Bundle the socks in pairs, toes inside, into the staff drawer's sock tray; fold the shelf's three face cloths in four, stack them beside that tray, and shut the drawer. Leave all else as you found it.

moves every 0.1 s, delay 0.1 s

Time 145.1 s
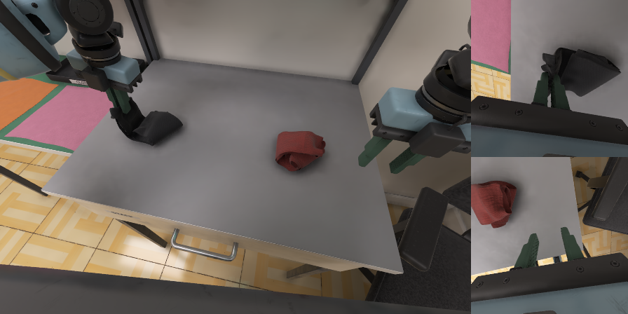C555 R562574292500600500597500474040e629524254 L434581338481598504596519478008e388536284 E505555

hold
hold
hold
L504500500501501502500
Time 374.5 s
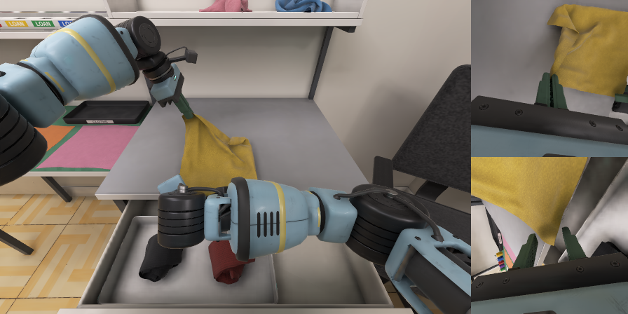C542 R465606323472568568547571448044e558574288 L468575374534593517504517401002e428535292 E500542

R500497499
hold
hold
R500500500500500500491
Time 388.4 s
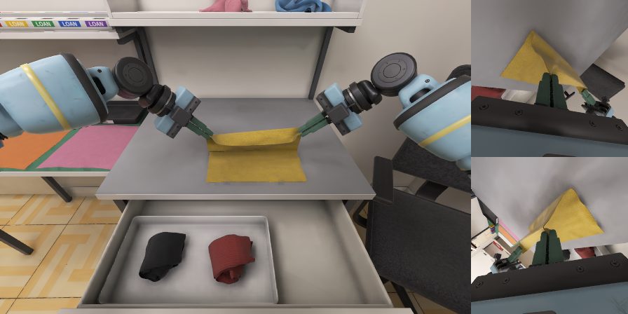C542 R544579358436574518560564452002e608562279 L484579357564574519559436548002e402539285 E500542

R501498525498511500500 L499498525497489500500
R501500525499506500500 L499500525499494500500
R501503524 L499504523
R501503520 L499504520
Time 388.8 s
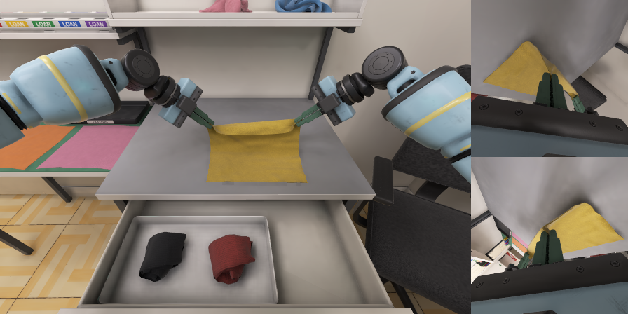C542 R543578368438574524553562442002e602559284 L484578368562575525552438558002e409538287 E500542

R501503515 L499504515
R501502508 L499502508
hold
L499500500
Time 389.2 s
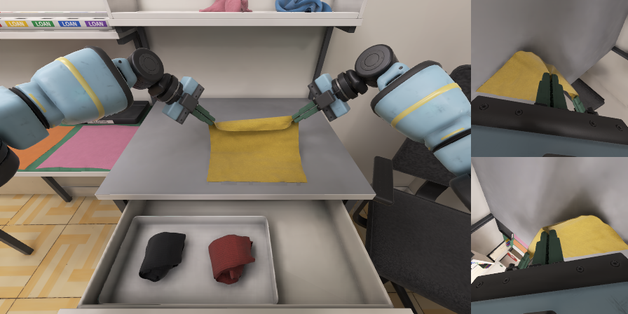C542 R543579374438575524553563443002e595556287 L484579373562575525552437558002e416540290 E500542

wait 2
R501500499
R501500495 L499500496
R501500490 L499500491
R501501485 L499500485
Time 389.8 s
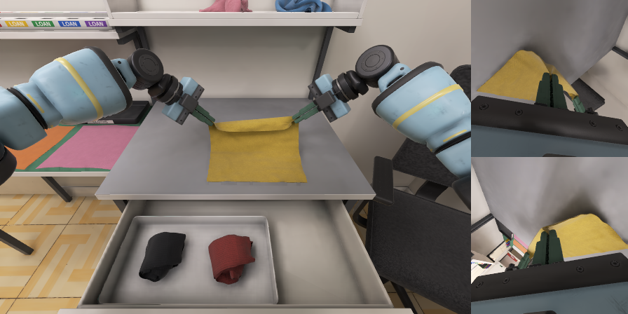C542 R543579372438575524553563442002e596556287 L484579372562575525552437558002e415540290 E500542

R501501481 L500500481
R502502478 L499501478499499499500e478492491
R502502477499500501500 L499502477
R502505476498500501500 L499505476498501499500
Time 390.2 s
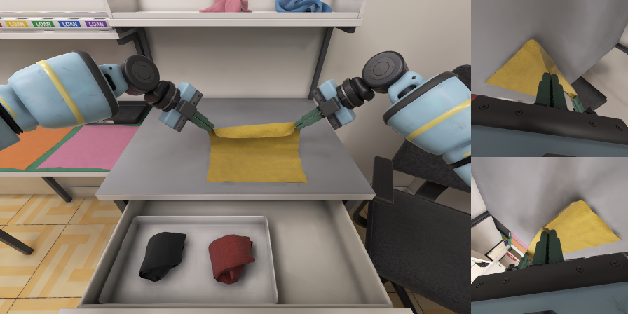C542 R544580364438575524553563442002e603561282 L484580364562574525551437559002e407539287 E500542

R501509476496499501500 L500509476496502499500
R501511477496499501500e516507488 L500511477496501499500
R501513478496499501500 L500512477497501499500
R502514478 L500514478498501500500
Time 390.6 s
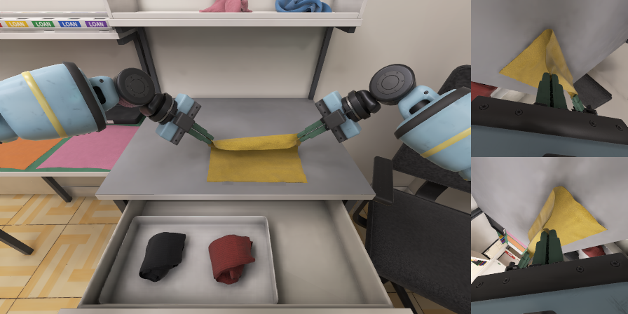C542 R544584355437575521552561440002e610564277 L484583354564574521551439560002e400539283 E500542

R501514479 L500515480
R501514482 L500515482499500500500
R501514485 L499514484
R501512488 L499512487e493500496
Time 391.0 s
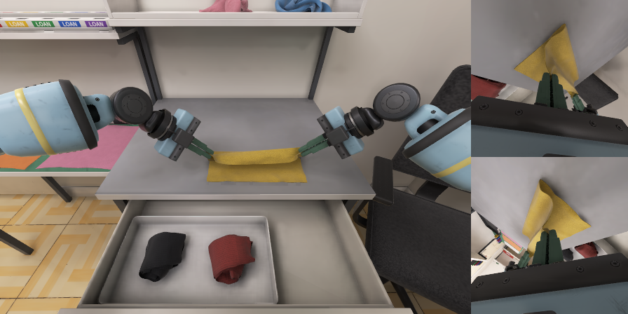C542 R544590347436575519552560440002e616568272 L484590346564574520551439561002e396540281 E500542

R501509491 L500509491e497497498
R501505495 L500505495e498499499
hold
hold
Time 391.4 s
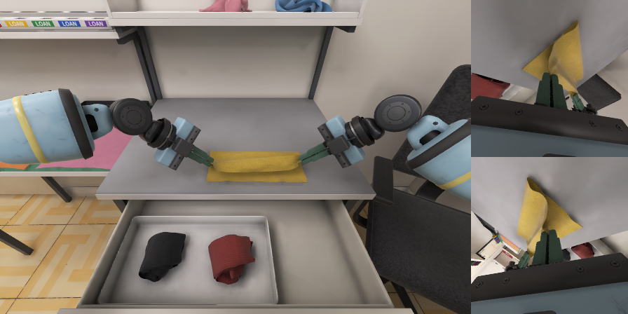C542 R544593343436574519552560440002e618570269 L484592343564574520551439561002e394540280 E500542

hold
R501499499
R501499500500499500500 L499499500
R500495502497497501500 L500496502497500500500
R499491505494495502500 L500491505494501499500
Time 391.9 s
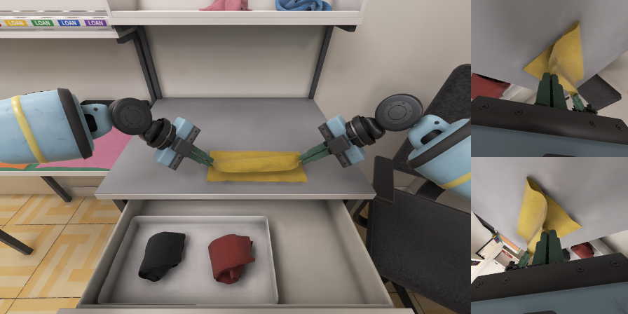C542 R544592343436574519552560440002e619570269 L484592343564574520551439561002e394540280 E500542

R499486510492492502500 L501487509492502497500
R499484513490489502500 L501485513490502496500
R498484514489489503500 L501485515490502496500
R498487515490490503500 L502486515491501496500
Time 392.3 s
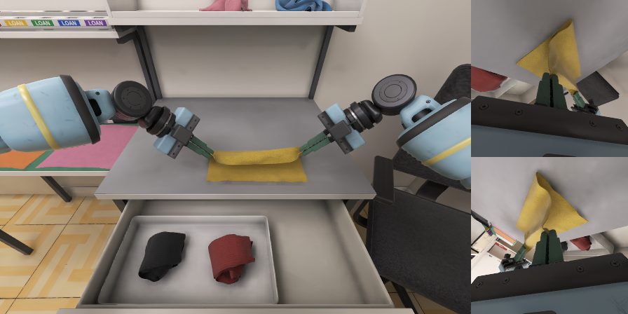C542 R544587347432574502558555440002e610566277 L485587347567573510551445566002e398541282 E500542

R499488517492491502500 L502488517492501497500
R499489521 L501490521
R499491522499499500500 L501491523
R500494518 L500494518
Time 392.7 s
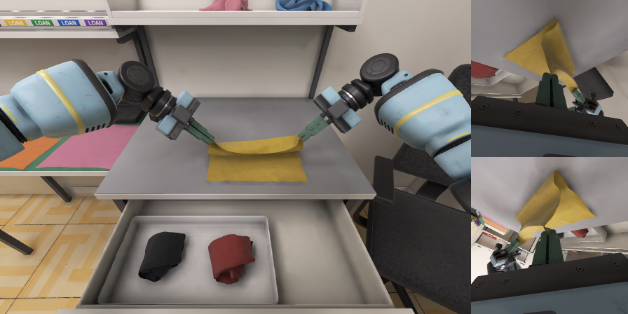C542 R543581355430570485563550441002e593556287 L485581354571571500550450571002e408543287 E500542

R501497514 L500497512500500500500
R501498510e464473509 L500498510
Re470479505
L500499502
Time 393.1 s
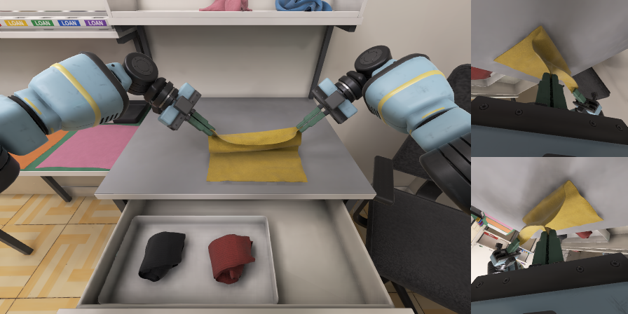C542 R544580361430570485563550441002e579546292 L485580361571571500550450571002e415543290 E500542

R500503500
hold
L500500500
hold
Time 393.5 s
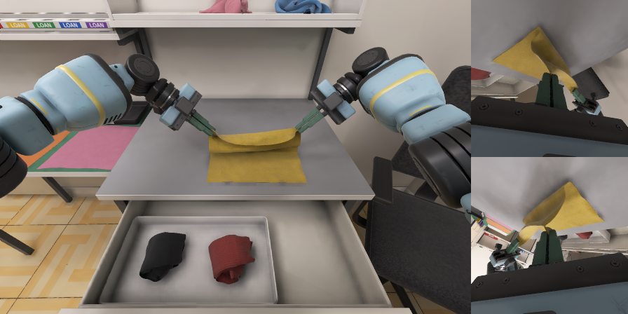C542 R544581362431571486563550441002e576545293 L485581361571571500550450571002e416543290 E500542

hold
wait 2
R500496504502502499500 L500496503502499501500
R500492505505505499500 L500492505505498502500
R501490507508508498500 L500489508508497503500
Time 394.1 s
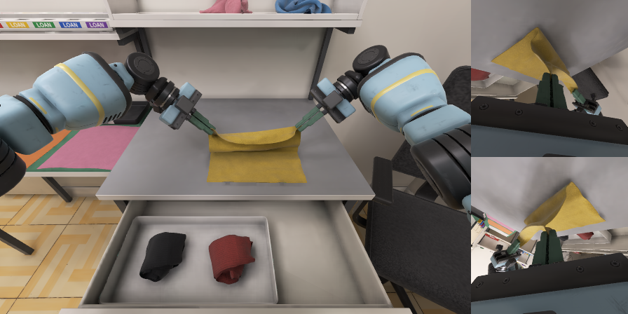C542 R543579363431572489563551441002e577546292 L485580362570571502550449570002e416543290 E500542

R502490509510510498500 L500490511509496504500
R500490513512512498500 L500491514511496505500
R500495516512512497500 L499495515512496504500
R501501516508508498500 L499500516508497503500
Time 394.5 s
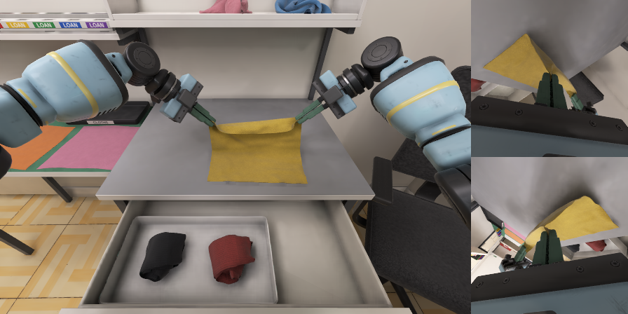C542 R544576367434574511555558440002e590557289 L485576367565574517550442565002e414539289 E500542

R501506516504504499500 L499506516504498502500
R500511517 L500513516
R500515516 L500516516
R500515513 L500516513
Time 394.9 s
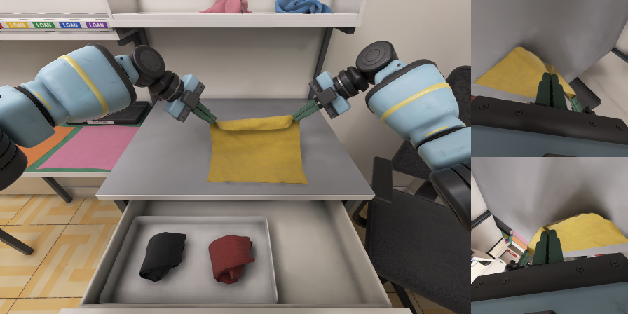C542 R543579374435574518553561440002e588557289 L485579374563575522549440563002e418540290 E500542

R501512510 L500512510
R501507505 L500507505500500500500
hold
R500500500
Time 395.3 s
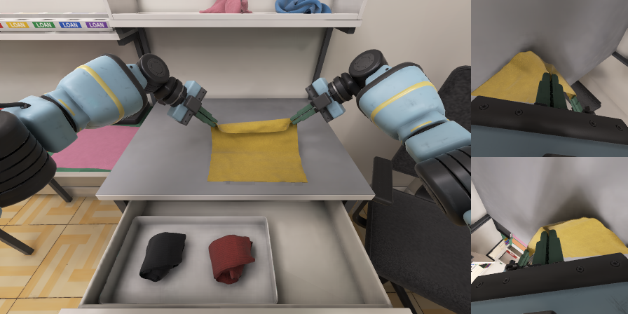C542 R544583378435574518553561441002e582553291 L485584377563574522549440563002e425544292 E500542

hold
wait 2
R500501496501498500500 L499500496501501500500
R501501491501496500500 L499501491501503500500
R501503486501494500500 L499502486501505500500
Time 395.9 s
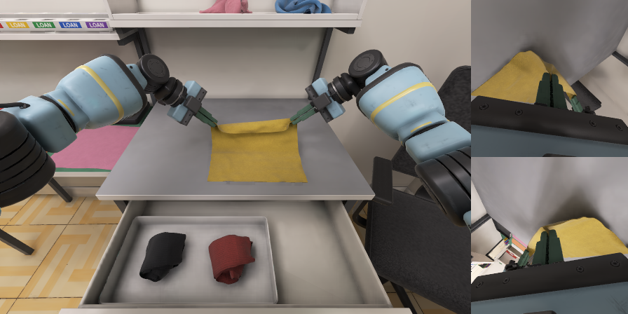C542 R544583377435574518554561441002e583555291 L485584377563574522550439562002e424544292 E500542

R501504482502491501500 L499504482502507499500e479499496
R501506480502489501500 L499505480502508499500
R501507479502488501500 L499506479502509499500
R500509480503486501500 L499509480503510499500
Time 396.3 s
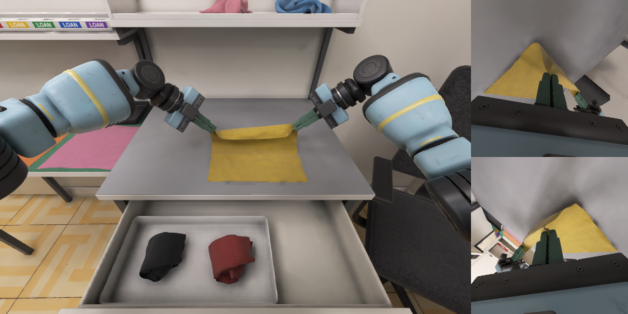C542 R544585370433573512560563450002e589561288 L485585370565573518555437556002e415544290 E500542

R500511481503484502500 L499511480503510499500
R500512481502483502500 L500512480503511498500
R500514481502483502500 L500513481503511498500
R500514482503485501500 L500514482502510499500
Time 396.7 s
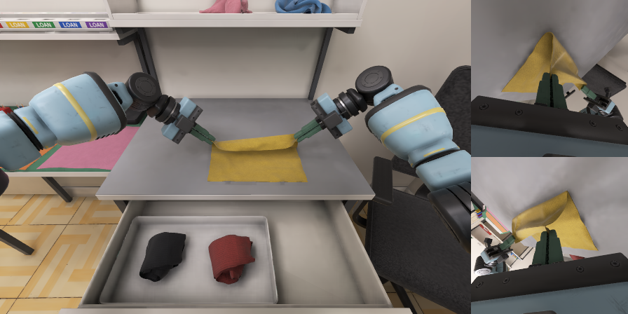C542 R544590361430571500567566467002e592566286 L484589361569572512561434544002e408548287 E500542

R500514482502487501500 L500514482502510500500
R500514484502488500500 L500514483502509500500
R500513486502489500500 L500513486502508500500
R500511489501492500500 L500510489501506500500
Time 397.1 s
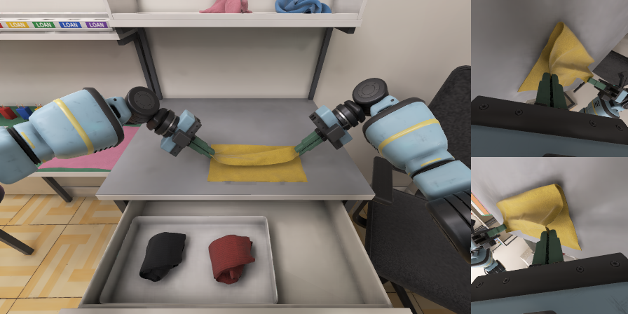C542 R544596354430571488572568484002e592570285 L484595354571571504566432532002e405552286 E500542

R500508492501494500500 L501508492501505500500e498501498
R499504495 L500504496
hold
R500500500
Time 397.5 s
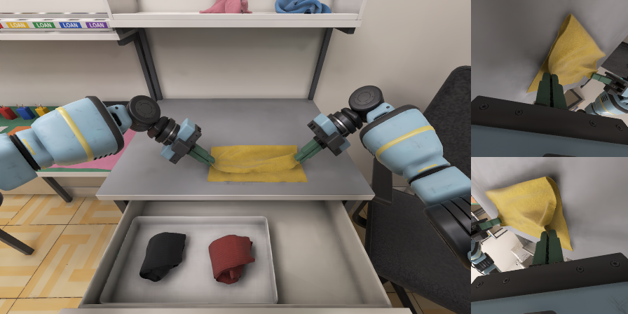C542 R544599350432571483573568492002e593572284 L485599350571571500568432526002e404554285 E500542

hold
L500500500
R500500497 L500500498
R501501494 L500500495
R502501492e511505494 L501501492
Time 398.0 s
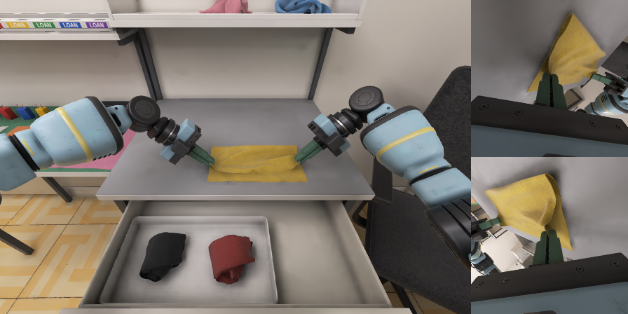C542 R544599349432571483573568492002e593572284 L484599349571571500568432526002e403554285 E500542

R502501490e513505493 L501501491
R502502487 L501501489
R503502486500499501500 L501501488
R502501486 L501502489
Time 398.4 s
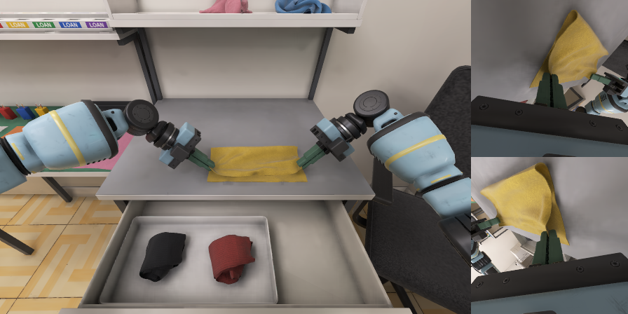C542 R545600345432571483573568492002e598575280 L485600345571571501568432526002e400553284 E500542

R502501488 L501502490
R501501491 L501501492
R501501493 L501501494
R501501496 L500501497
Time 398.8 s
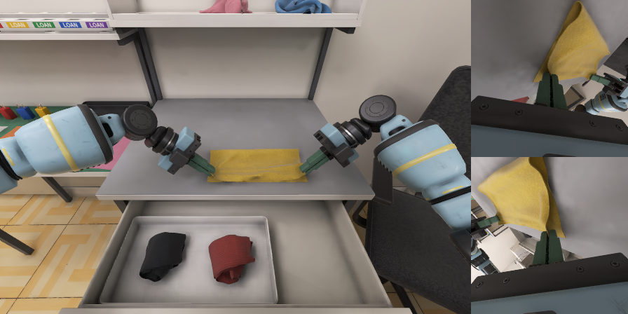C542 R546600340431570483572569492002e602578277 L485600341571571501568432527002e397554282 E500542

hold
hold
hold
R500499500500500500514 L500499500500500500514
hold
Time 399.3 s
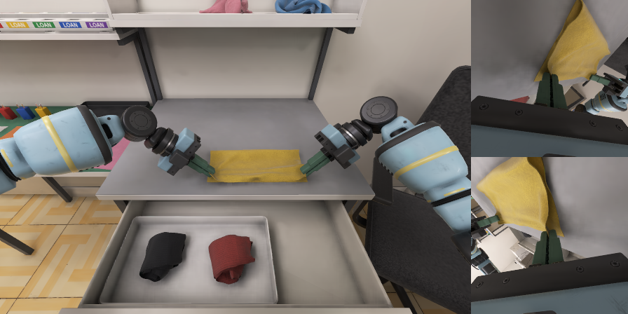C542 R546600339431570482572569492002e603579276 L485600341571571500568432526002e397554282 E500542

R500499500 L500499500
R501499500500500500493 L499499500500500500492
R508496501 L493497500
R516493502500500500509 L485494500501500500506
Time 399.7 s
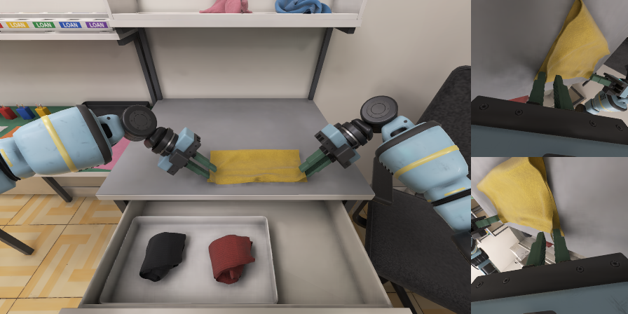C542 R546600339431570482572569492008e603579276 L485600341571571500568432527011e397554282 E500542

R519488502500501499500 L476489500
R517485502501501498510 L471484499500501501507e484489490
R507480502503500494500 L466479497501503505500e484482490
R495476502506500490505 L463477495503505508505e484480489
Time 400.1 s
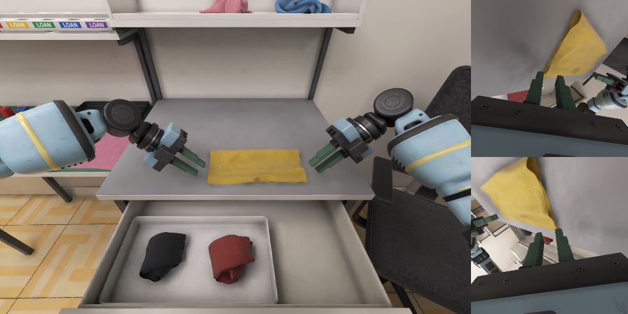C542 R553595340432571483573568492022e606576276 L476596341570571501569432526023e391551278 E500542

R484473503507501488500 L462475493504505509500e483480487
R478471504507501488505 L462473493504505509505
R473475504506501488500 L464474493503505510500
R471479505507501488503 L465475493503505510504
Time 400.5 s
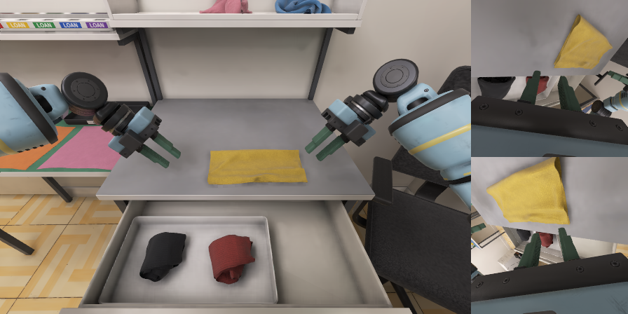C542 R548584342444583491583556497032e604569280 L460585338561579500578440517033e384543273 E500542

R470487505506501489500 L467477493505504509500
R470493504505501489500 L470478494507503509500
R469498504504500489500 L472479494509501508500
R468500504502500490500 L473481494510500508500e485486480
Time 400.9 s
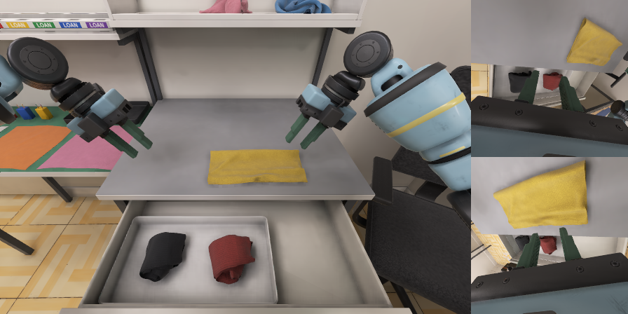C542 R535578343459591499591541500035e596562286 L446575335549587504586451508037e379537267 E500542

R466502504501501490500 L474482493511499507500
R464502505502501490500 L475482493511499507500
R461503505502500490500 L476483493511499507500
R459503505502500490500 L477483492511499507500
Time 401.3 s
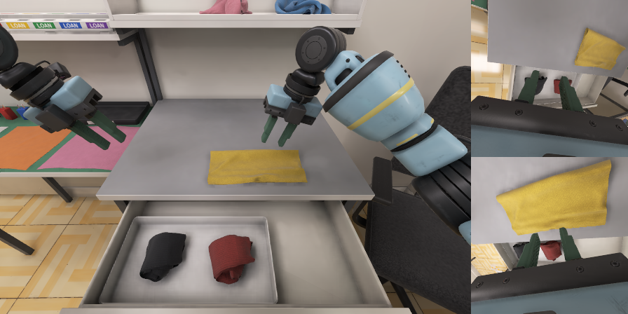C542 R521579345474597502597526500035e582558291 L434567332539590518591460502037e372533258 E500542

R457504506502500490500 L479484491511499507500
R455505506502501490500 L480485491511499507500
R456506505502501490500 L482487491510500507500
R460506505502500492500 L485489492509500506500
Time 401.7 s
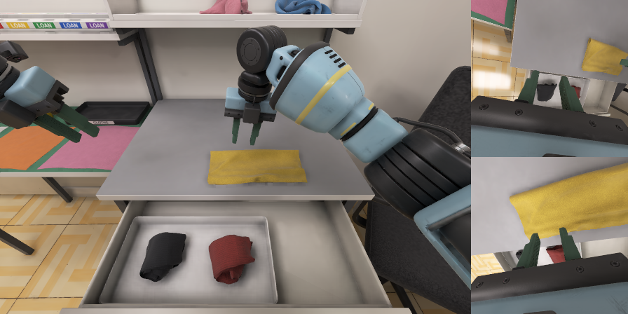C542 R502581347489599505599511500035e560551293 L425560328530589534595469498037e366532249 E500542

R467505505501500494500 L489492493507499505500
R477504504501500495500 L493494495506499504500
R488502502
L499499499
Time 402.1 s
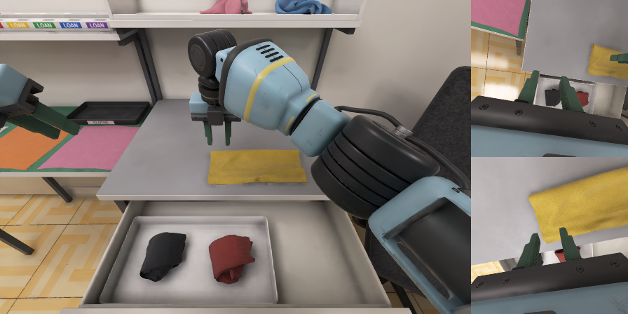C542 R488583349499600506600501500035e539544289 L420556325522587544597477495037e363533243 E500542

hold
hold
hold
hold
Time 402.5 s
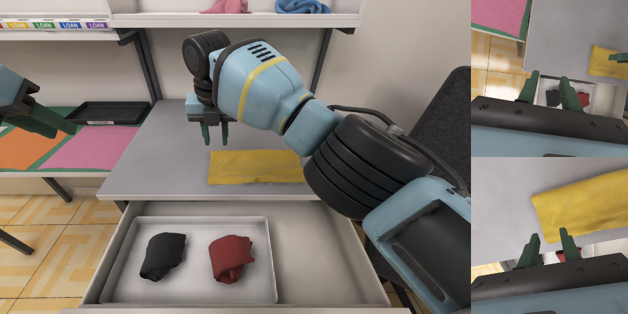C542 R487583349500600507600500500035e538544289 L419556325522587545597478495037e363533242 E500542

R500500500
hold
hold
hold
R500501500
hold
R500501500
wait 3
R500501500
R500502500
